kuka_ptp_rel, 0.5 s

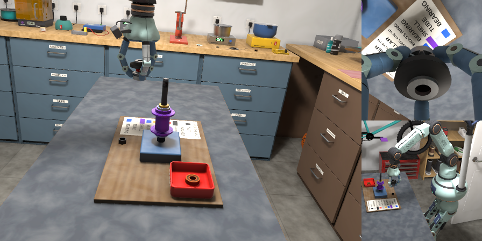R joints -23 27 92 -3 57 -91, 481 207 1038, -1 -1 -100, -44 90 0, 30, tips 0 -22 146, 19 11 146, -21 12 145. Torso joints 304. Base. Camera 606 -622 1271, 0 92 -40, 99 4 9

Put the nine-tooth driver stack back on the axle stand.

PTP_REL {A1 9.52, A2 0.89, A3 -10.81, A4 1.21, A5 9.45, A6 -9.91}
GRIP(14.6)
